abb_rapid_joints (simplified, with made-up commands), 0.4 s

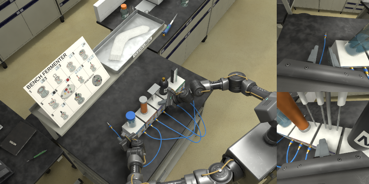R joints 70 6 -84 73 -30 -30 -93, 677 110 130, 58 54 -61, 68 -73 0, 0. L joints 75 66 -100 105 -17 -41 -76, 630 444 131, 80 8 -60, 6 -100 -5, 31. Torso joints 760. Base. Camera -57 689 1659, 49 -28 -83, -58 -81 -7
T_ROB_R: MoveAbsJ [69.6,5.7,-83.9,72.5,-30.4,-29.7,-93.5], v10, fine, tool0;
T_ROB_R: g_MoveTo 0.0;
T_ROB_L: MoveAbsJ [74.7,65.6,-99.8,104.5,-17.4,-41.2,-75.6], v10, fine, tool0;
T_ROB_L: g_MoveTo 31.1;
Set_torso [760.2];
Set_base [0.0,0.0,0.0];

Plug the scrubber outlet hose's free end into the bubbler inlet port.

T_ROB_R: MoveAbsJ [69.1,4.7,-84.5,69.7,-31.4,-28.4,-93.9], v40, fine, tool0;
T_ROB_R: g_MoveTo 0.1;
T_ROB_L: MoveAbsJ [74.3,54.7,-101.6,75.6,-12.6,-11.9,-86.9], v300, fine, tool0;
Set_base [-0.1,0.0,0.0];
